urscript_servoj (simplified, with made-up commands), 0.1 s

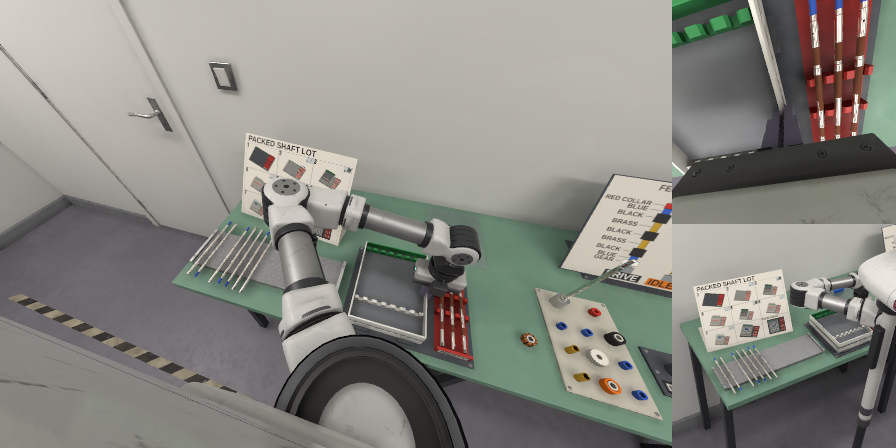R joints -41 90 100 130 97 83 -90, 571 -143 855, 0 1 -100, 0 -100 -1, 4. Torso joints 657. Base. Head 16 49. Camera 245 22 1446, 64 18 -75, 28 -96 0
servoj([-0.7161, 1.5707, 1.7490, 2.2747, 1.6862, 1.4468, -1.5635])
rq_move(247)
set_torso([0.657])
set_base([0.000, 0.000, 0.0000])
set_head([0.2807, 0.8485])

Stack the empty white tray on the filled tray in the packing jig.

servoj([-0.7111, 1.5689, 1.7572, 2.2716, 1.6926, 1.4466, -1.5663])
rq_move(255)
set_base([0.000, 0.000, 0.0001])
